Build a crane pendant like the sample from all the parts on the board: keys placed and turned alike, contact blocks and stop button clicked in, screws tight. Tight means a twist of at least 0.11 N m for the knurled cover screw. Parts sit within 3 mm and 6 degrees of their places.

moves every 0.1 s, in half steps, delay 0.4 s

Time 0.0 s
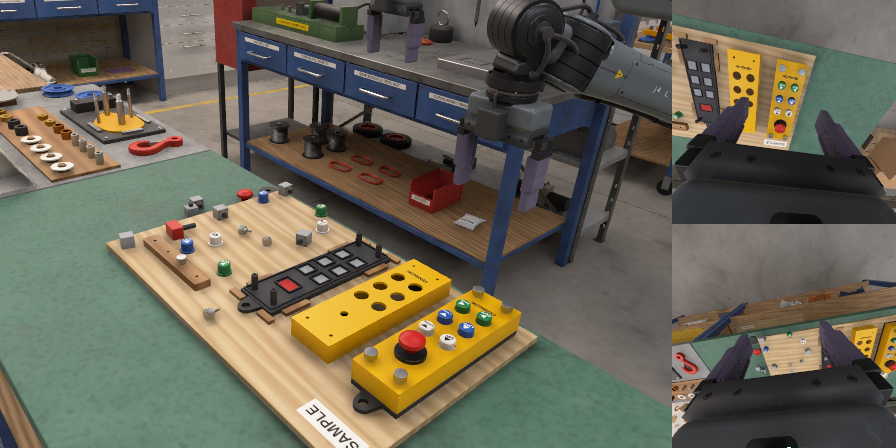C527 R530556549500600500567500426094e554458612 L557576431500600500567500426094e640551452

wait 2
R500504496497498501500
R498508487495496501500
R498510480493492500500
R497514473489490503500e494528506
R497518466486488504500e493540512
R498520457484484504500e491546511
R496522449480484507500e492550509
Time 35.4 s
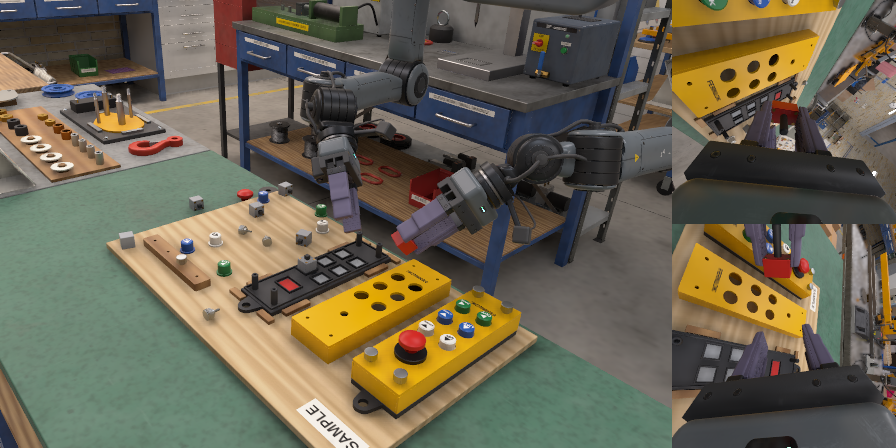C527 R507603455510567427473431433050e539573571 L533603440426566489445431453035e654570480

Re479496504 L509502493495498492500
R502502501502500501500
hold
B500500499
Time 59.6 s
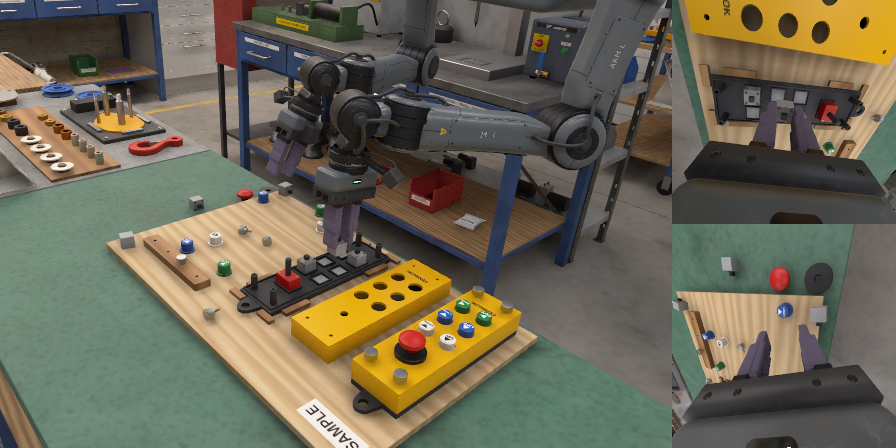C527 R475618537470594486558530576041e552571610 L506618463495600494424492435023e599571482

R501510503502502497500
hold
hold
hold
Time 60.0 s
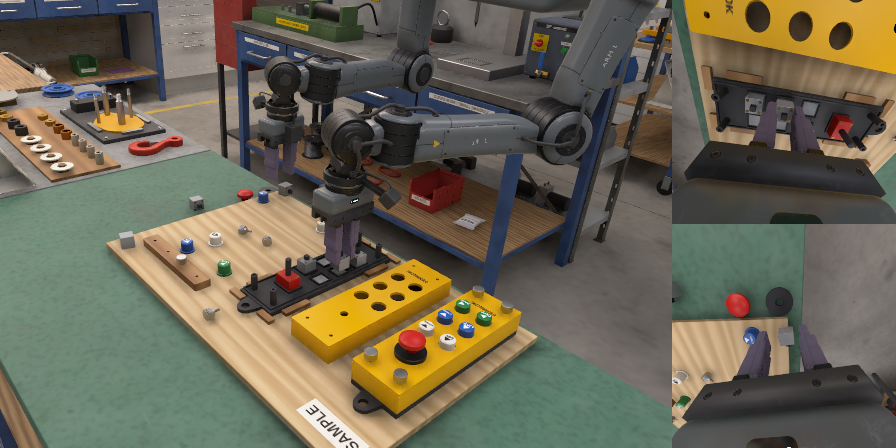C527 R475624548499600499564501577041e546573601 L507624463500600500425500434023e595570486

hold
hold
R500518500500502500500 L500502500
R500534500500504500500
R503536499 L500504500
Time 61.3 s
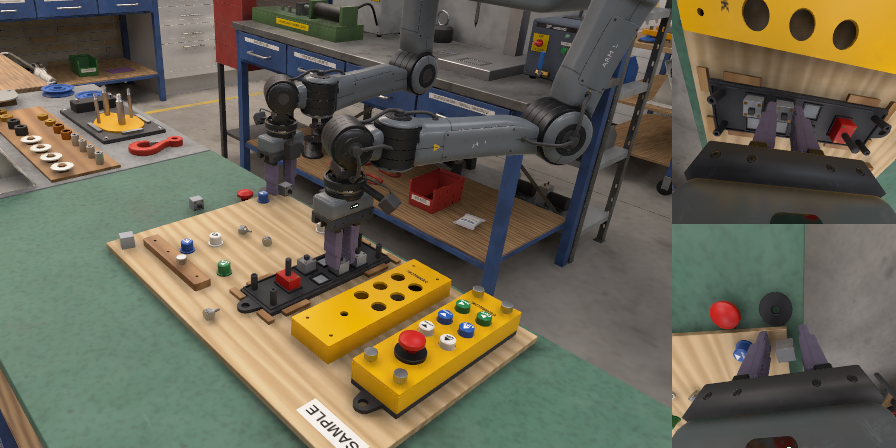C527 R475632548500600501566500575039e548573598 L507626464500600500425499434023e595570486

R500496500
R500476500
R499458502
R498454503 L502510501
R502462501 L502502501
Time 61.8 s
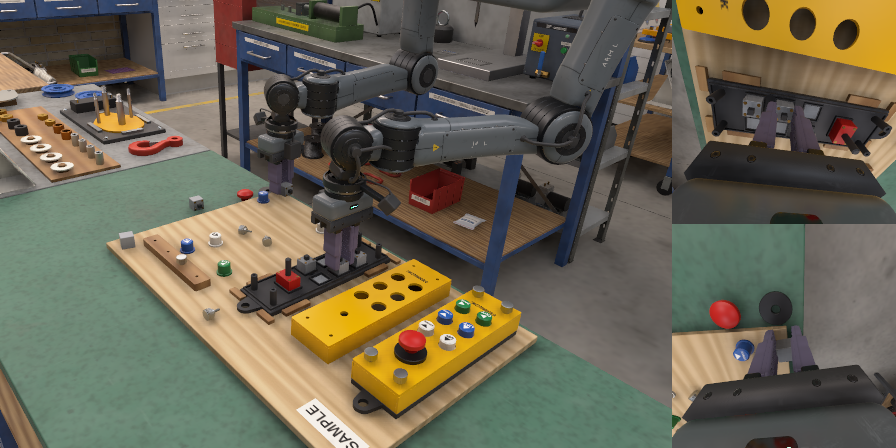C527 R475632548500600500566500575023e548573598 L507627464500600500426500433023e595570486

R502478501 L500498500
hold
L500496500503500499500
hold
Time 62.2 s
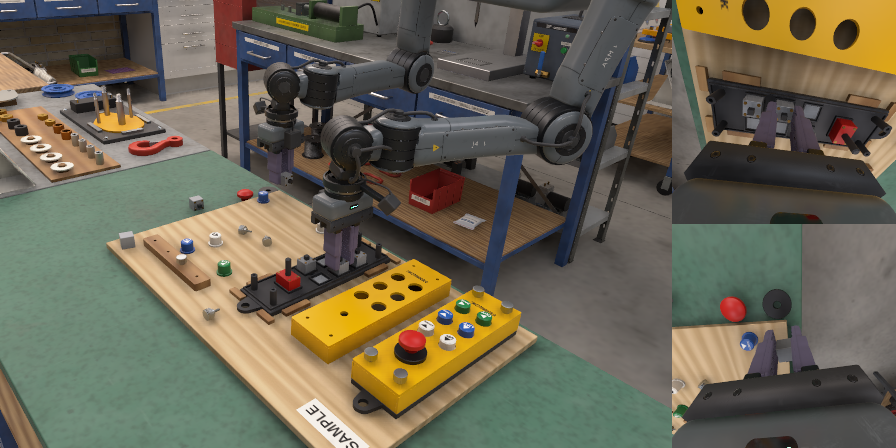C527 R475625548499600500566500575023e546573601 L507627464500600499426499433023e595570486

L500498500
hold
hold
hold
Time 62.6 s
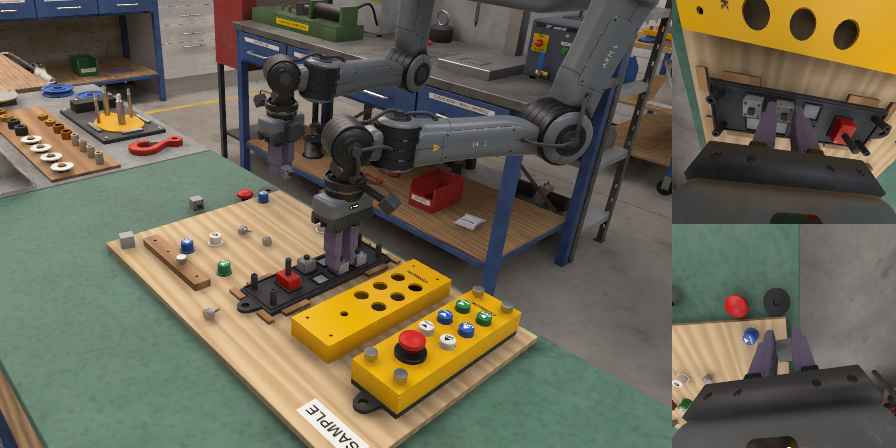C527 R475622548500600501566500575023e545573602 L507626464500600500426499433023e595570486

hold
R499492474499498518500 L500500500
R500486453497496533500 L500502500
R503490467497498524500
Re506498513
R500498496499500502500
Re519502495
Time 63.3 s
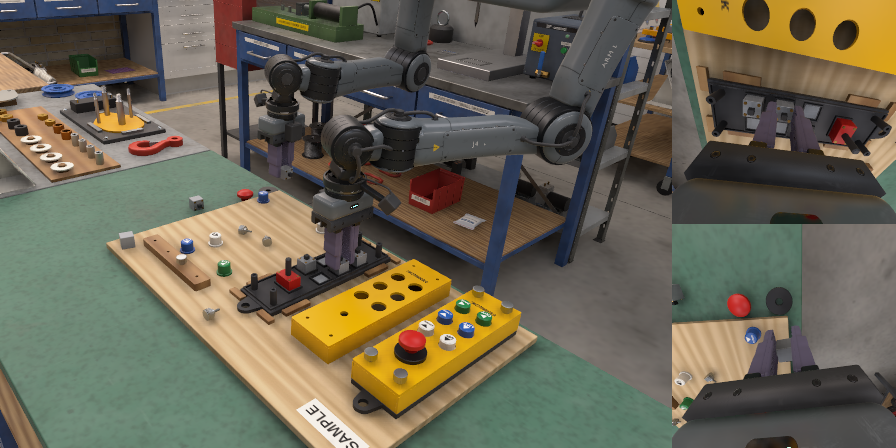C527 R475622546494600500566504575023e544573604 L507626463500600500426500433023e595570487

hold
Re519502491
hold
Re513502489
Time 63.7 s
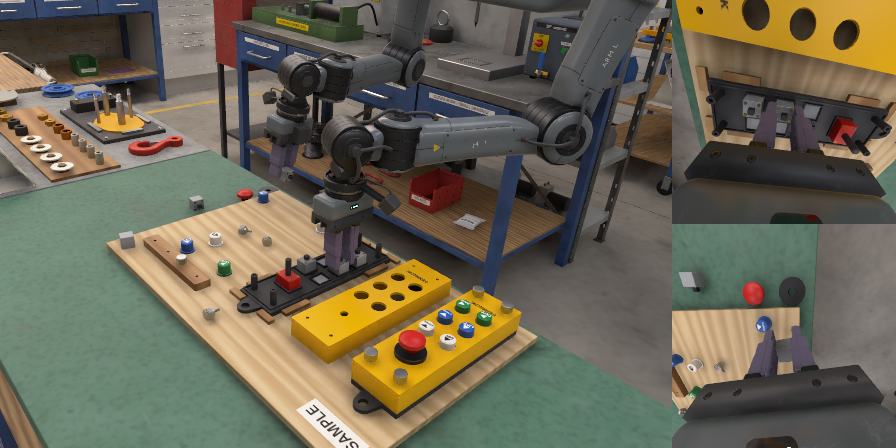C527 R475620542483599499564511576023e543572609 L507626463499600500426499433023e595570486

R499496486498498508500 L500500500501500498510
R501488463496496523500 L500500500501500498507
R501480447495496532500
R504480442492494533500
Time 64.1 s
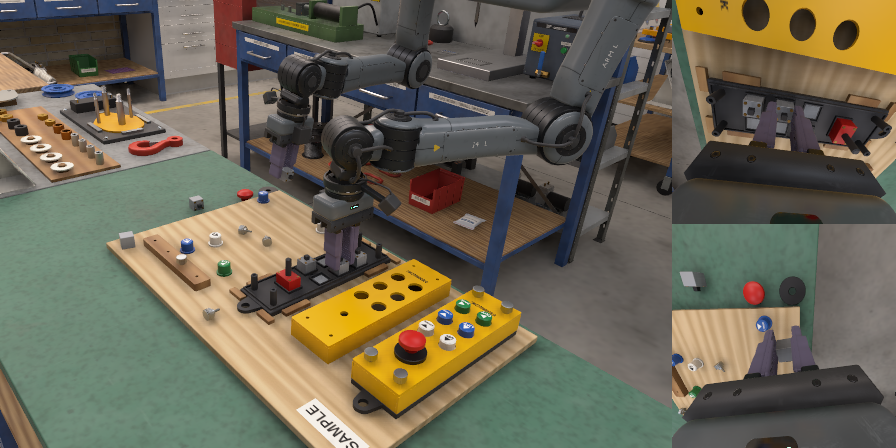C527 R475620542483599499564512576023e547572607 L507626463499600500426499433023e595570486

R510480432480492523500e397464530 L500500500
R520476412463486508500e473490503
R528472389447478492500e552522482
R534468383435476480500e599538459 L503502499500500500500
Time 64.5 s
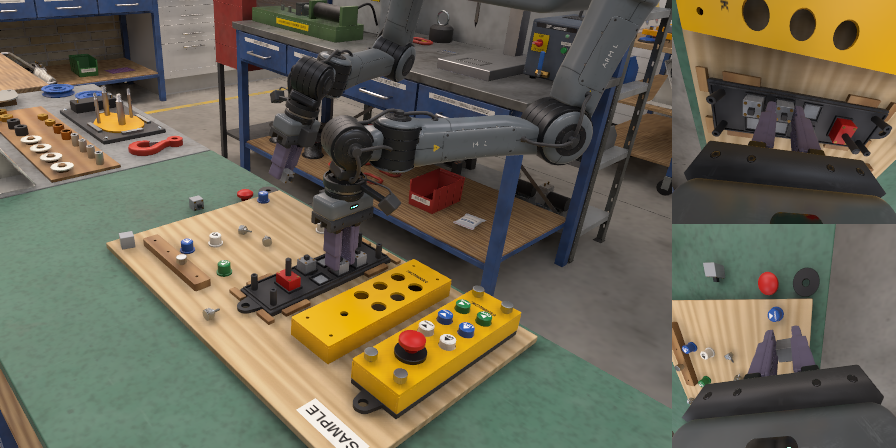C527 R475618535468595497560523577023e533569617 L507627464500600500426499433031e595570486

R531464388428474476500e592534450 L501500498
R531464393428474476500e555522454 L500500500500500500514
R530462394430476477500e521512457 L500486500
R526460397431478480500e505508456 L500466500
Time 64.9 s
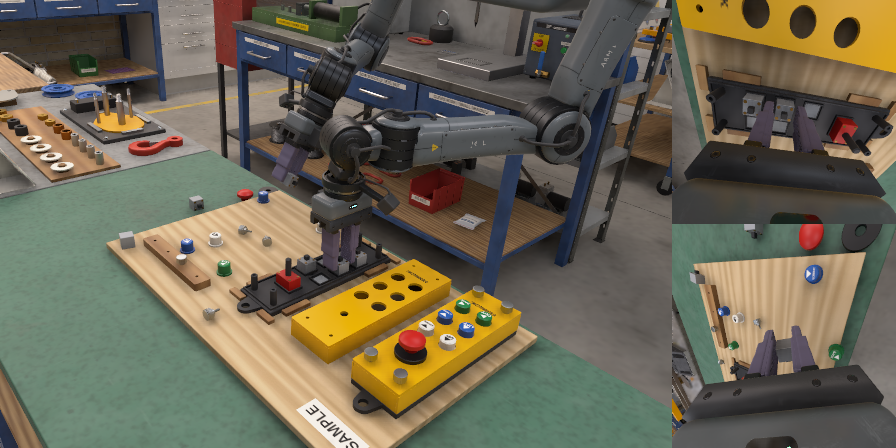C527 R479612516462587470550547573023e524566619 L507627464500600500426500433030e595570486

R518474418448484486500e499506455 L499448502497502510500
R506496443475492495500 L502434508495506525500
R500506468 L501446510489510542500
R501504487 L492474505482514559500
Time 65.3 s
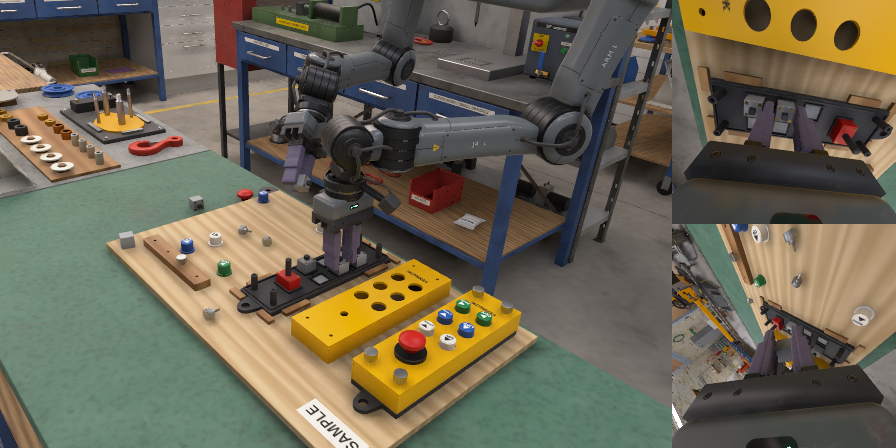C527 R486605491486563424549571550023e537571609 L507625464500600500426500433032e595570486

L490486506481516568500
L490482506483518569500
L492468509490522559500e563492590
L497456512500526547500e521490587
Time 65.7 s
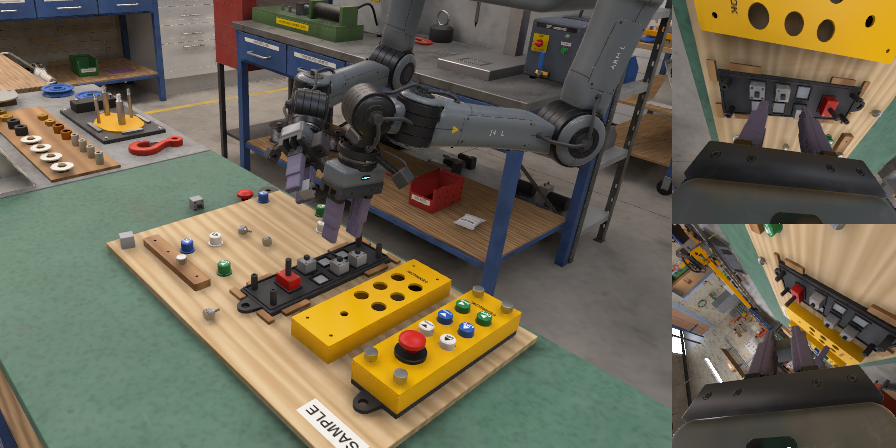C527 R488602477496544410550579536023e536572601 L507613465481598495425482437044e604572489

L501452517505528538500e510496529
L507444520512534539500e518504466
L510434527514540543500e516506442
L499456530515534534500e504504458
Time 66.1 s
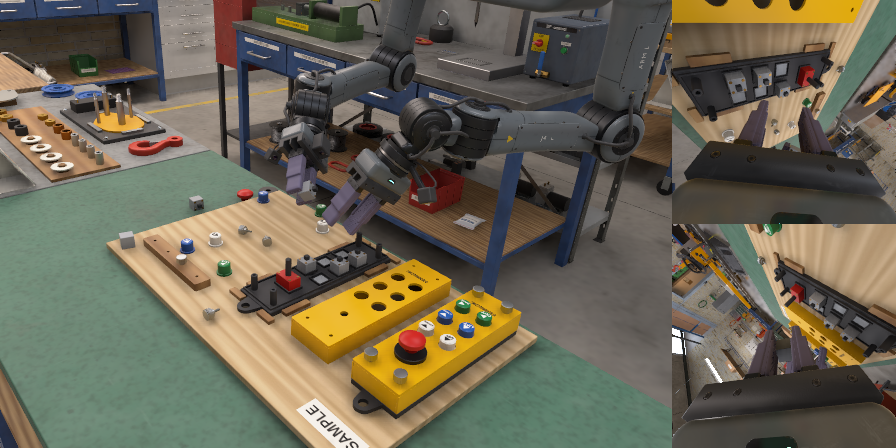C527 R489603477496544410550579536023e536572600 L505608466437577491435441451044e624573503

L480494530510520522500
L465514524505510512500
L465518516
L477512507
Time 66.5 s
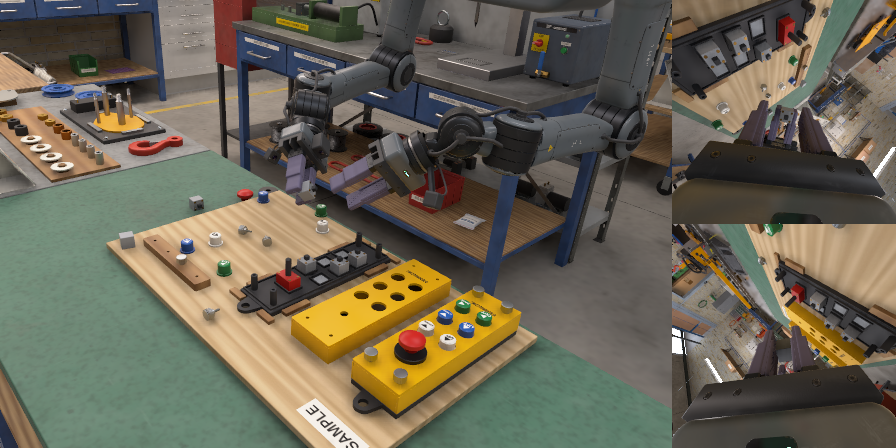C527 R488603477496544410550579536023e536573600 L506595471417554514446425462044e627573501

L492506502
L500502500
hold
hold
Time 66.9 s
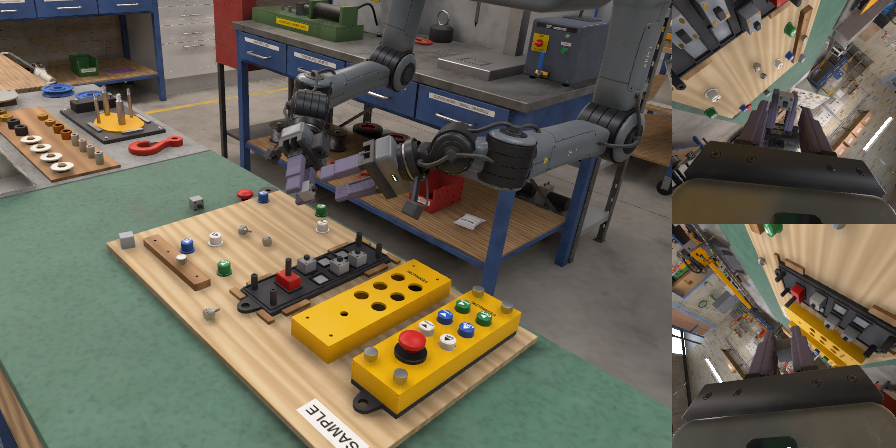C527 R488603477496544410550579536023e536573600 L500596476413544524450421464044e623573499

hold
hold
L485506503499498502500
L471510506
L469510509501498503500
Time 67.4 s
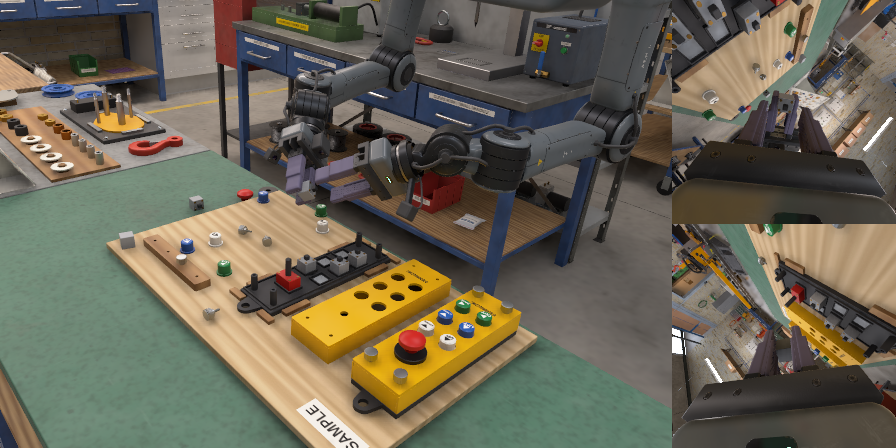C527 R488603477496544410550579536023e536573600 L499596476413544524450421464044e623573499

L476510505500498500460
L489506503500500500460
L496502502500500500460
hold
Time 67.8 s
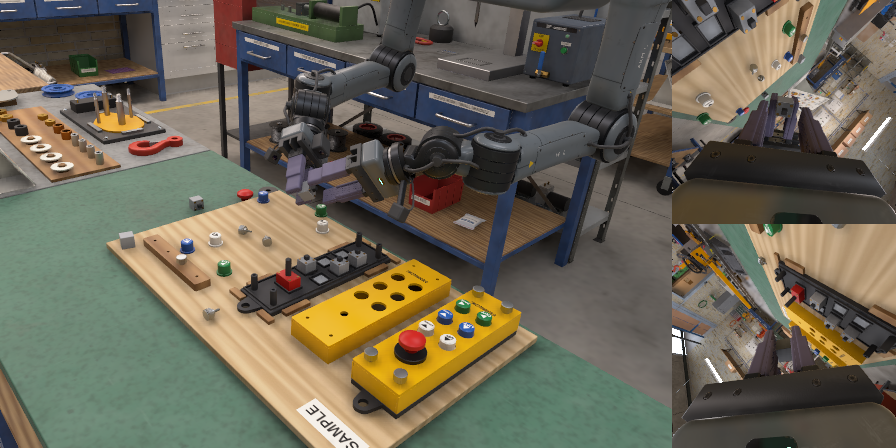C527 R488603477496544410550579536023e536573600 L494598477413542523452421463044e620573500

L500500500500500500472
L500500500
R500500500498500499515
hold
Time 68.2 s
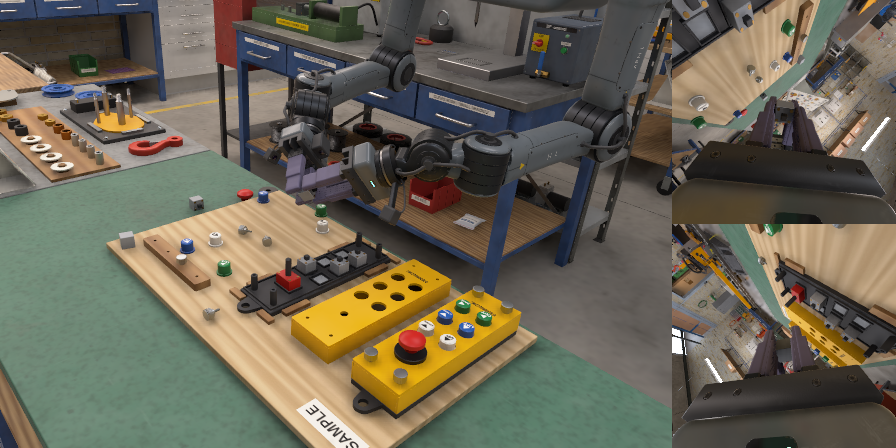C527 R488603477496544410550579536023e536573600 L493599478413543523451421463024e618573500

hold
R500498500500500500500
hold
R500500500
R500500504 L503498499
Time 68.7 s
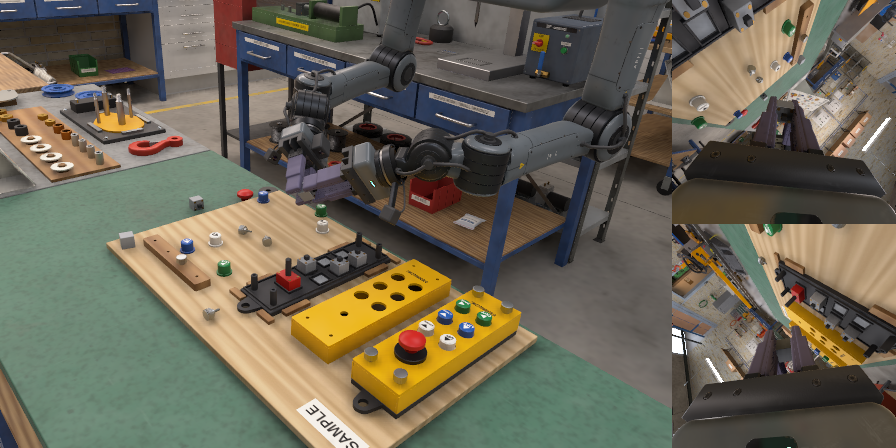C527 R488603477496543410550579536023e536573600 L493599478413543523451421464023e619573500

R501488526 L515492495
R497482549503502502500 L527490493499498497500
R468502562527512509503 L525512496497488482500e514498524
R434526565551522516500 L518534497494478464500e505496542
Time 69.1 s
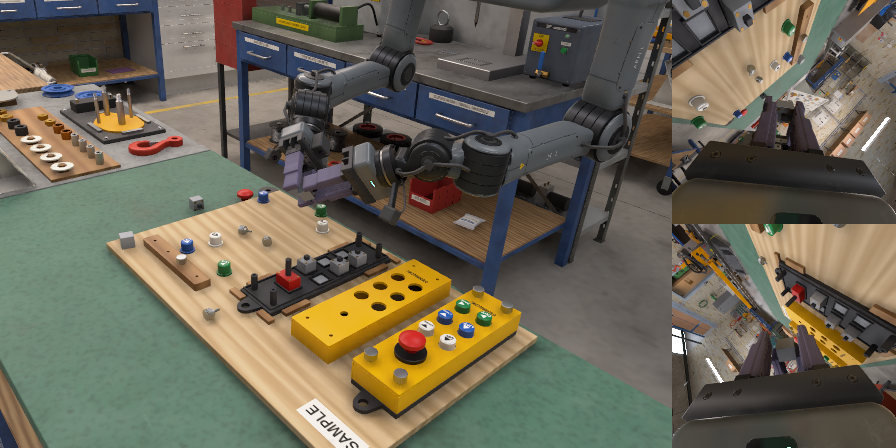C527 R488602477496544410550579536038e536573600 L493599478413543523452421463023e619573500

R418532561556526519500 L513540498491472460500
R420532557555528521500 L515540495491468460500
R424532557556530524500 L520542498493470456500
R419532562559532526500 L522540502497474450500
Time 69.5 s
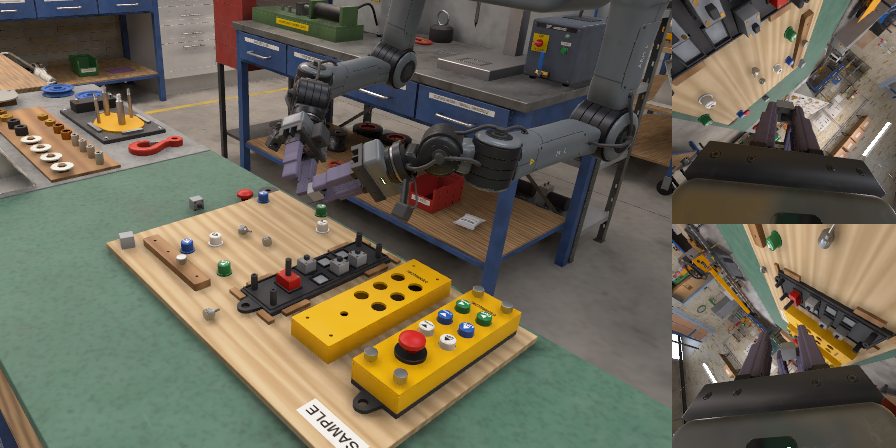C527 R486601487491551415549577541038e536572607 L497599477415548519448423462023e622573502

R414532567560534528500 L522538502502476441500
R408532573556534526500 L522536502509478433500
R409530576548530517500 L521530503514482434500
R429524558529520494500 L519520504512486449500
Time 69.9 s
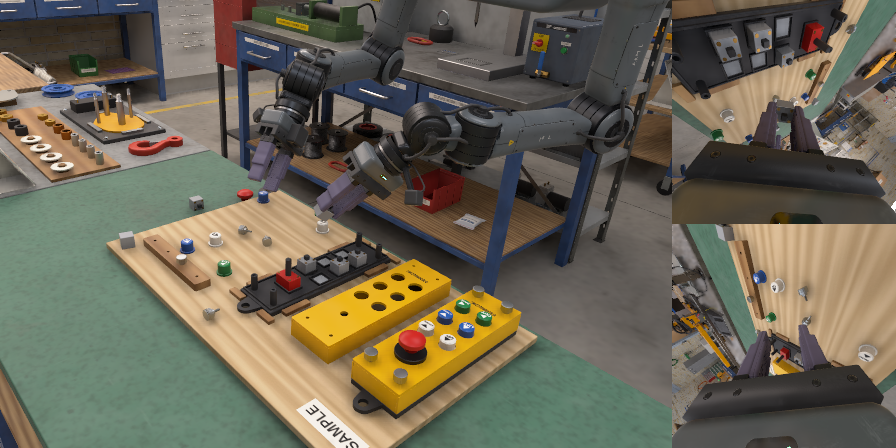C527 R468608500466577447549563561041e528570608 L501608476432573499436440453023e622572507

R452522541512512477500 L514516504508490463500
R464526537504508470500 L515516502505492468500
R456522539501508466500 L508514502504494474500
R450522542499510458500 L502518501
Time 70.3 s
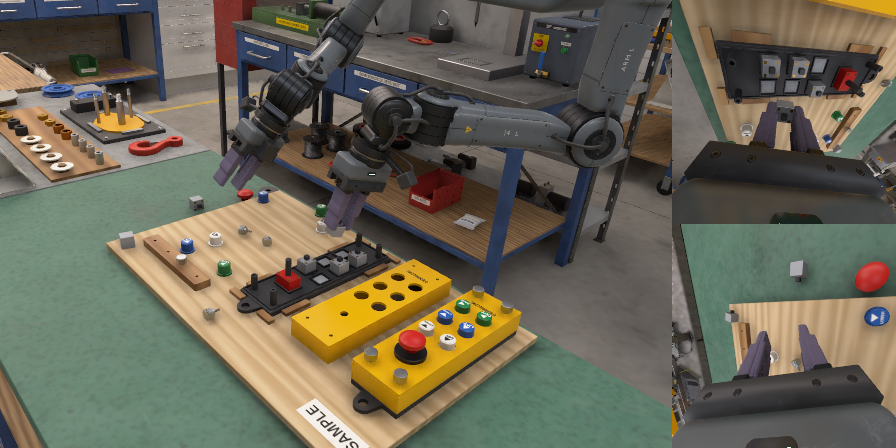C527 R449615516444582492555544571041e503561607 L506616477473596496424476439023e610573492

R454526543497510450500 L501522498500500496500
R464528537496508451500 L503522499501500498500
R474528524497506466500 L498514499
R484526516500504481500 L499506502
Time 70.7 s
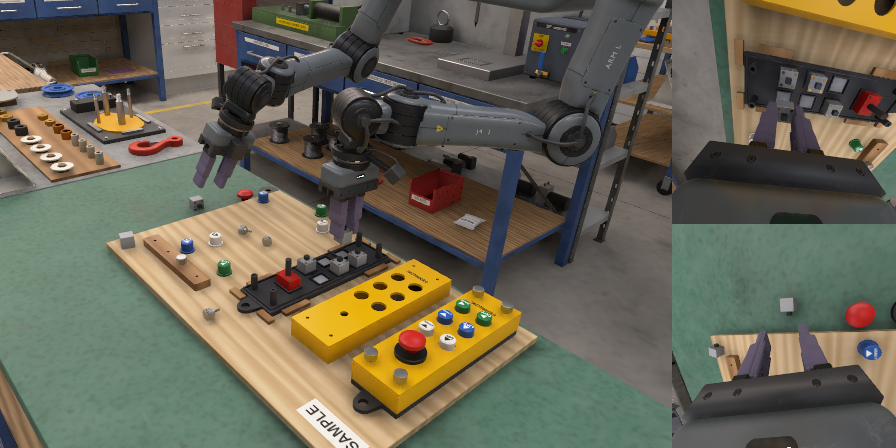C527 R438620525463593500568527568041e514567596 L509620478498600500425498434023e599571489

R495516509
R496504502501502498500
hold
R498498499
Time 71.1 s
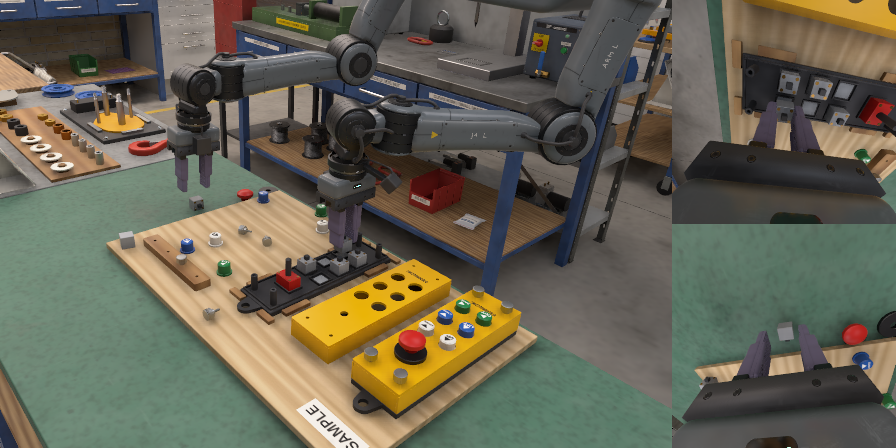C527 R430626532497600499577503563041e509564577 L508624477499600500425500433023e598571489

hold
hold
hold
R500518500 L500502500498500499500
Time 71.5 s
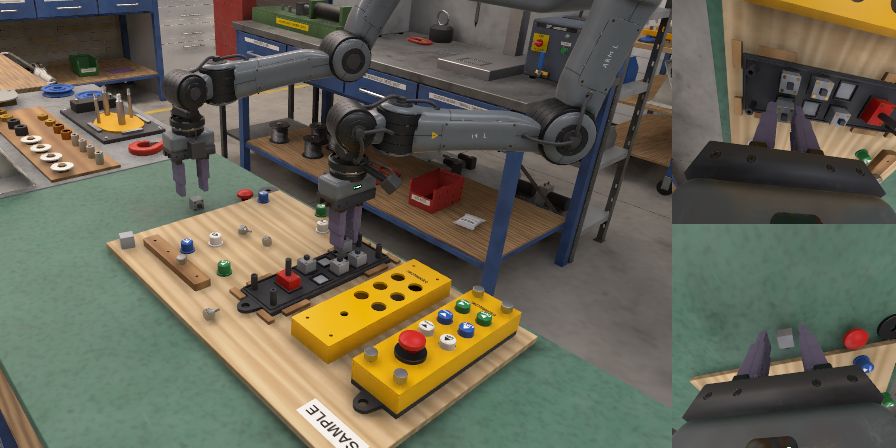C527 R429629533501600499578500562041e507562576 L509624478499600500425500433023e598571489

R502534501502500501500 L501504498
R502534501 L501506498
R500526500500500500460 L501508498
R498516499 L500508500
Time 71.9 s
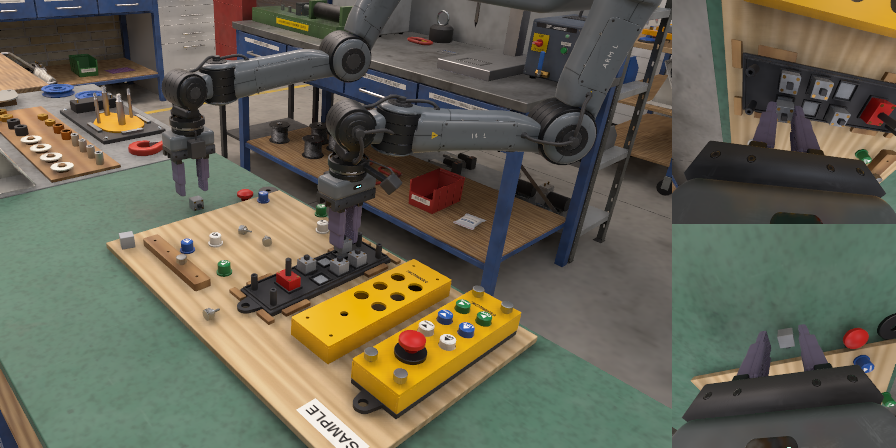C527 R429629533500600499578500562041e507562576 L509624478500600500425500433023e598571489

L499510502
L500512500
L500512500
L502516501
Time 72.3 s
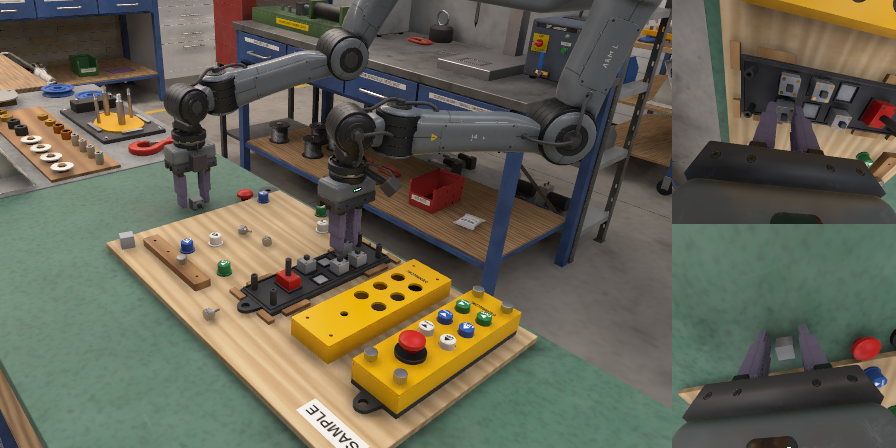C527 R429636533500600500578500562041e505562576 L509626477500600500426500433023e598571489

L502520501
hold
R499496502
R499478502
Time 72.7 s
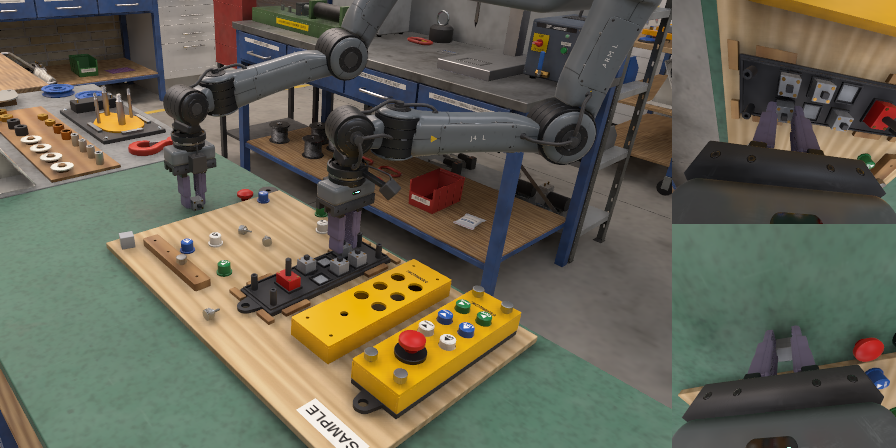C527 R429636533500600500578500562023e505561576 L509627477500600500425500433023e598571489

R499458502
R500454500 L500510500
R499460502 L500502500
R499478502 L500500500
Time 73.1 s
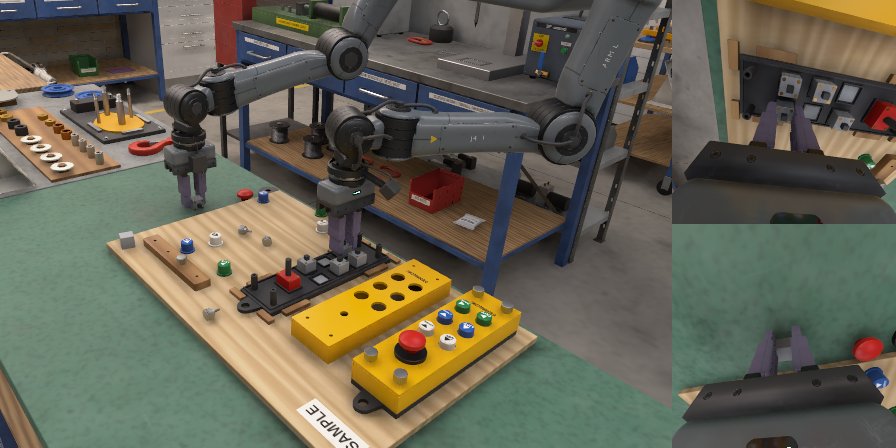C527 R429635533500600500578500562023e505561576 L509627477500600499425500433023e598571489

R500494500 L500498500
hold
L500496500
hold
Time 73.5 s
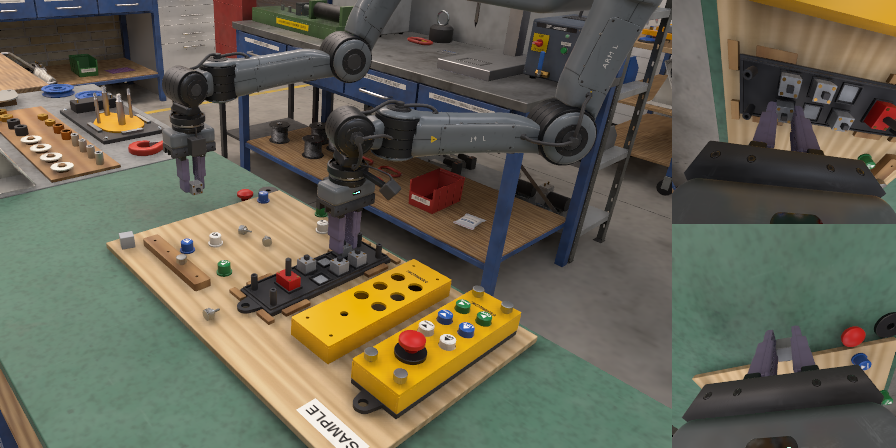C527 R429626533500600500578500562023e507563576 L509627478500600499425499433023e598571489

L500498500
hold
hold
hold
L500500500
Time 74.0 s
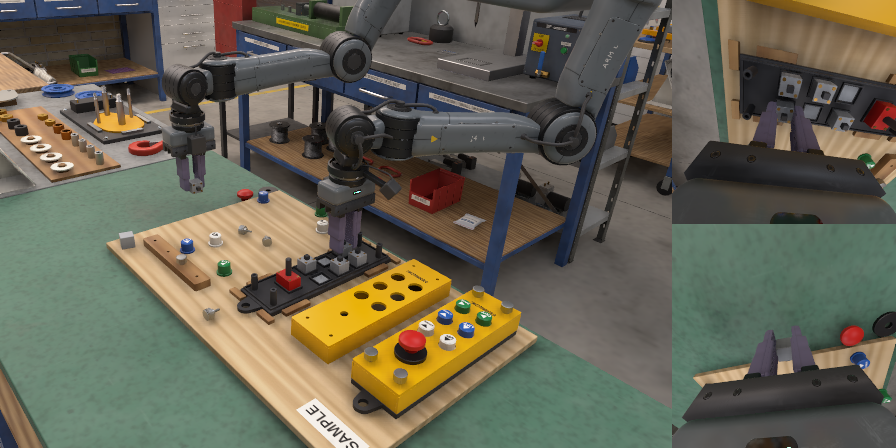C527 R429626533500600500578500562023e507562576 L509627478500600500425500433023e598571489

R502498497498500503500 L500502500500500500510
R516492481492496514500 L500502500500500500507
R534488466484492523500
R551480449474490536500
R564472435466488545500e607540566
R577466429462486540500
R581466425460484528500
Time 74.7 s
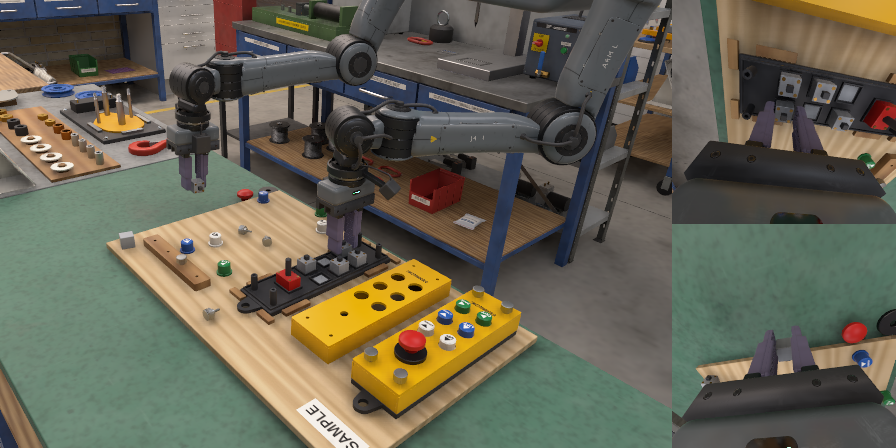C527 R431625530493600496577508564023e511564577 L509627477500600499425499433033e599571489

R582466423459480511500
R580468431460478497500
R550480458474486494500
R517496487
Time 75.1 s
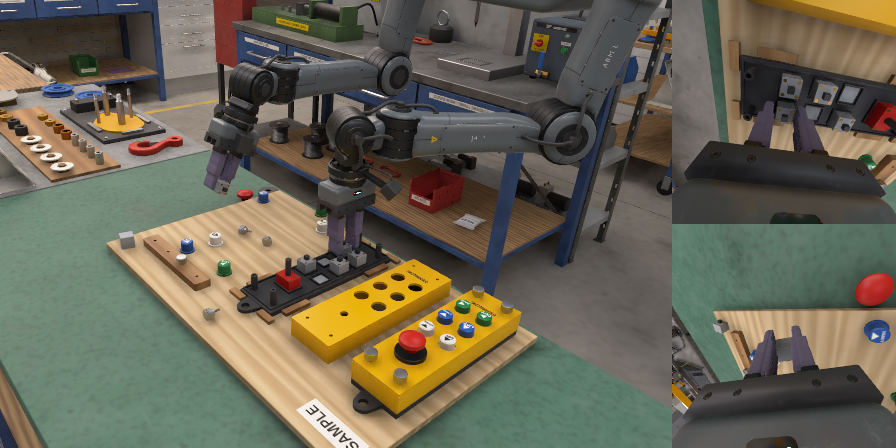C527 R447618516467589469563545564023e532572589 L509627478500600500425500433030e598571489

hold
hold
L501500498
hold
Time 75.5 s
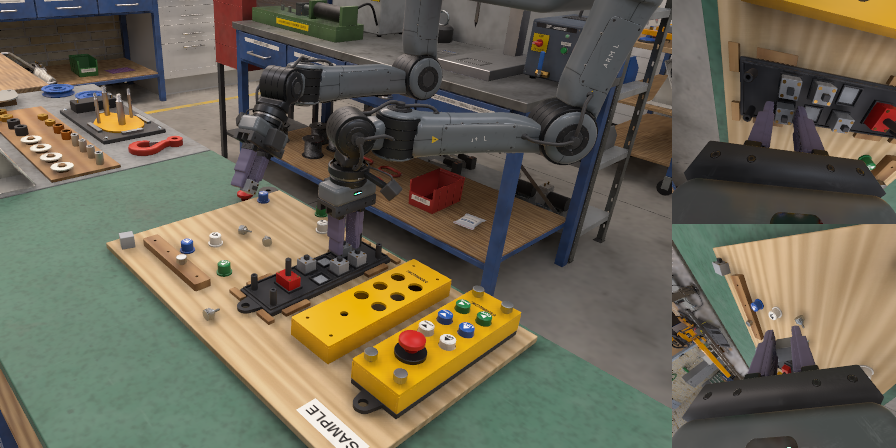C527 R460613504472579446556559558023e548573584 L509627477500600500425500433030e598571489

R502498497498498499500 L500498500500500500514e494498510
R533486471483490497500 L500482500
R571470439465482493500e525498485 L503462499499502502500
R591464428457478491500e515500506 L500458493496508523500
